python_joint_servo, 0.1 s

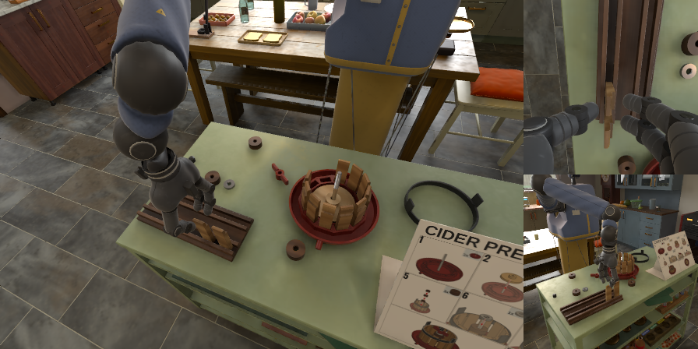R joints 112 20 -132 68 -68 33 -45, 956 -249 147, -6 0 -100, -100 -1 6, 29, tips 0 -27 176, 15 25 178, -15 24 178. Torso joints 669. Camera 1145 64 652, -55 -34 -77, -43 90 -9
arm.servo_j([1.950, 0.357, -2.307, 1.186, -1.184, 0.577, -0.789])
arm.gripper.move(0.029)
arm.move_thumb(0.000, -0.027, 0.176)
arm.move_index(0.015, 0.025, 0.178)
arm.move_middle(-0.015, 0.024, 0.178)
torso.move(0.669)

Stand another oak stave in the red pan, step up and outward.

arm.servo_j([1.930, 0.360, -2.303, 1.187, -1.171, 0.559, -0.782])
arm.gripper.move(0.021)
arm.move_thumb(0.000, -0.023, 0.176)
arm.move_index(0.015, 0.020, 0.178)
arm.move_middle(-0.015, 0.018, 0.178)
